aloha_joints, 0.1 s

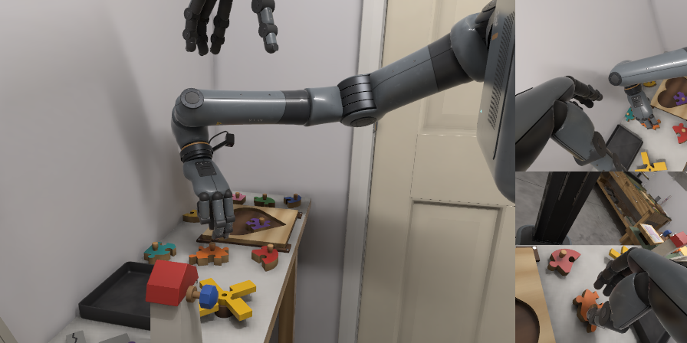R joints 55 31 -49 70 96 -98 -99, 551 -100 64, 0 0 -100, -78 63 0, 29, tips 16 24 124, 26 69 125, 6 69 125, -13 40 67. L joints 103 63 -66 114 -94 81 -118, 450 -2 402, 0 0 -100, -96 26 0, 96, tips 17 13 122, 29 -106 123, 6 -107 125, -18 -107 121. Torso joints 681. Base. Camera 181 509 376, 41 -87 -27, -91 -42 1
[1.802, 1.105, -1.155, 1.995, -1.645, 1.409, -2.061, 1.00, 0.017, 0.013, 0.122, 0.029, -0.106, 0.123, 0.006, -0.107, 0.125, -0.018, -0.107, 0.121, 0.953, 0.547, -0.856, 1.214, 1.683, -1.710, -1.725, 0.30, 0.016, 0.024, 0.124, 0.026, 0.069, 0.125, 0.006, 0.069, 0.125, -0.013, 0.040, 0.067, 0.681, 0.000, 0.000, 0.000]

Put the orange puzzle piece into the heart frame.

[1.801, 1.105, -1.155, 1.995, -1.645, 1.409, -2.062, 1.00, 0.017, 0.013, 0.122, 0.029, -0.106, 0.123, 0.006, -0.107, 0.125, -0.018, -0.107, 0.121, 0.957, 0.534, -0.860, 1.189, 1.678, -1.705, -1.737, 0.24, 0.016, 0.028, 0.124, 0.025, 0.065, 0.125, 0.006, 0.065, 0.125, -0.013, 0.041, 0.066, 0.681, 0.000, 0.000, 0.000]
